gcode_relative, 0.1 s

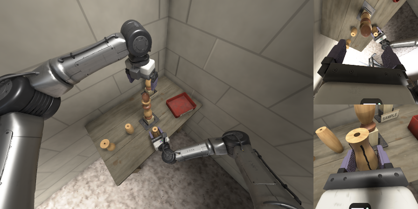R 438 -8 797, 89 41 -21, 42 -91 0, 54. L 551 31 1139, 0 -1 -100, -49 -87 0, 94. Base. Head -4 58. Camera 229 -5 1467, 53 -4 -85, -7 -100 0

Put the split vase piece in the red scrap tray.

T1 G91 G1 X8.6 Y-9.4 Z17.8 A-1.8 B4.2 C-5.4 S44.3
